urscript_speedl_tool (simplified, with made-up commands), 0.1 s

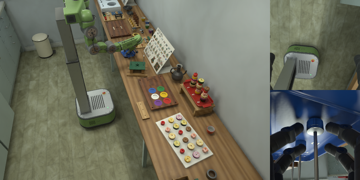R -79 1257 1833, -44 82 37, -66 -1 -75, 31, tips 19 -24 147, 18 24 147, -18 23 146, -18 -23 146. L -630 1133 2401, 0 100 0, 92 0 38, 126, tips 18 74 147, 18 -74 147, -18 -74 147, -18 74 147. Base. Camera 2141, 0 71 70, 100 0 0

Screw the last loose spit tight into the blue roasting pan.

right: speedl(in_tool([0.001, 0.022, 0.001, -0.73, 0.05, -0.92]), a=5)
right: rq_move(192)
right: set_thumb([0.000, 0.000, 0.000])
right: set_index([0.000, 0.000, 0.000])
right: set_middle([0.000, 0.000, 0.000])
right: set_ring([0.000, 0.000, 0.000])
left: speedl(in_tool([0.000, 0.000, 0.000, 0.00, 0.00, 0.00]), a=5)
left: rq_move(0)
left: set_thumb([0.000, 0.000, 0.000])
left: set_index([0.000, 0.000, 0.000])
left: set_middle([0.000, 0.000, 0.000])
left: set_ring([0.000, 0.000, 0.000])
set_base([0.000, 0.000, 0.00])
